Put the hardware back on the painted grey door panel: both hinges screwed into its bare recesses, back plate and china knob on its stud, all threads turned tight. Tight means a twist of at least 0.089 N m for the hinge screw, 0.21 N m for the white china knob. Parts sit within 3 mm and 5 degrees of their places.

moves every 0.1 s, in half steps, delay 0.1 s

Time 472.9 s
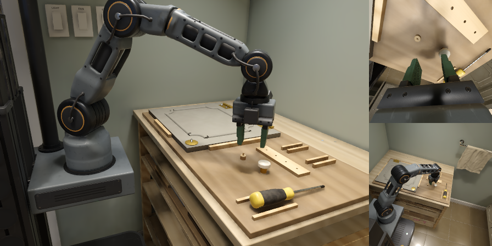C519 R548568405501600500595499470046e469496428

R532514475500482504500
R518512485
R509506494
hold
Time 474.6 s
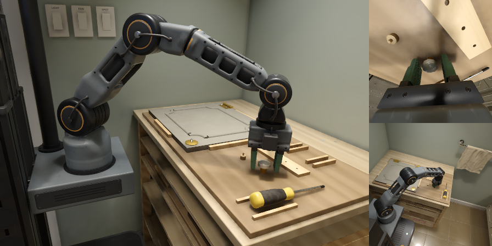C519 R552581401500600500597500478046e477503425

R500500500500500500460
R500500500500500500460
R500500500500500500460
R500500500500500500460
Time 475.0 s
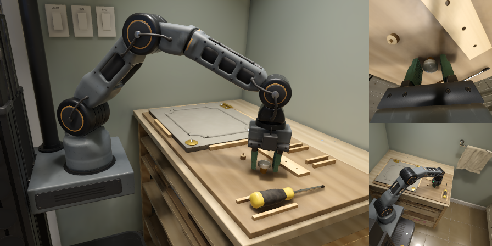C519 R552581401499600500597501478032e477503425

R500500500500500500467
hold
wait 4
R500482500
R499464502500498500500
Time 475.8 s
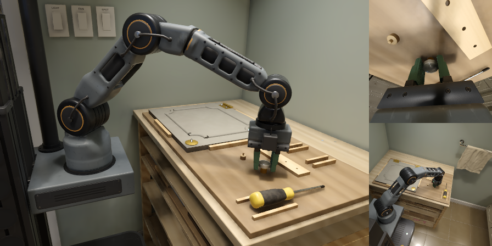C519 R552580401499600500597501478030e477502425

R488452509501488498500
R477450519500474500500
R457458535500456500500
R440470548500438500500
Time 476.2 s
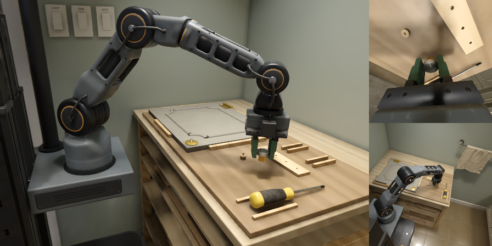C519 R549570404500600500600500492030e470496428

R427482558502424501500
R422490562502416501500
R418494565502410501500
R415492565502410501500
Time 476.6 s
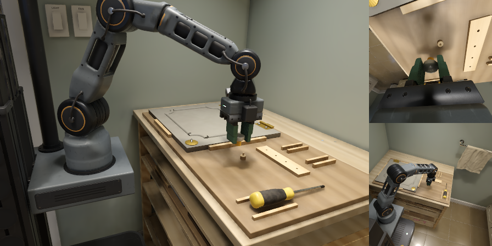C519 R533567417500600500587500549030e454487435

R418494565502412501500
R422496562502416501500
R432498554502432501500
R444500545502450501500
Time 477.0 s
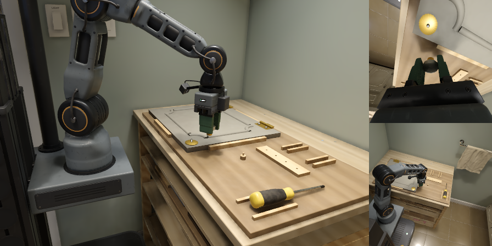C519 R515566430500600500540500591030e437482440

R460504531500470500500
R473506521500488500500
R487504510502496501500
hold
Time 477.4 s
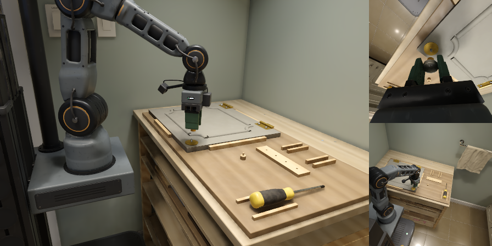C519 R507567437500600500522500597030e431482441

hold
hold
hold
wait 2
R500510500
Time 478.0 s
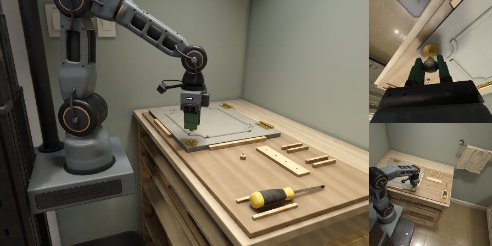C519 R507567437500600501522500598030e431482441

R499522502
R499528502
R500526500
R500522500
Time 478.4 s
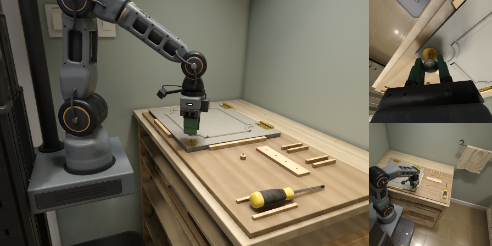C519 R507572437500600500522500598030e434482441

R500516500
R500508500
R500506500
hold
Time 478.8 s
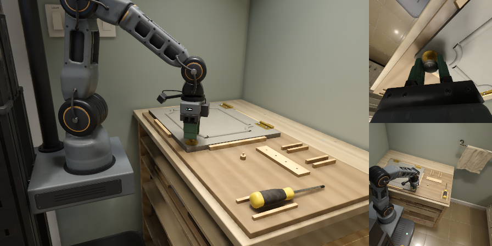C519 R507575437500600500522500598030e435482441

hold
R502500501500548500500
R502500501498594499500
R502500501498612499500
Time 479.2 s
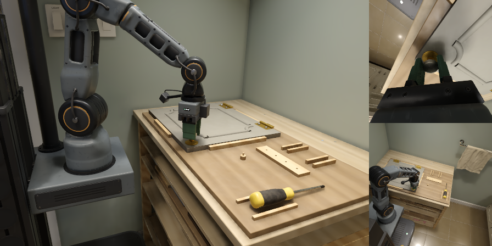C519 R507575437500600500554500584030e435482441

R502500501497612501500
R502500501497612501500
R502500501497612501500
R502500501499612502500
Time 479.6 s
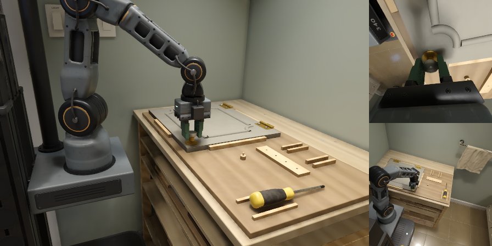C519 R507575437501600500599499515030e435482441

R502500501499612502500
R503500499499612502500
R503500499499612502500
R503500499500612500500
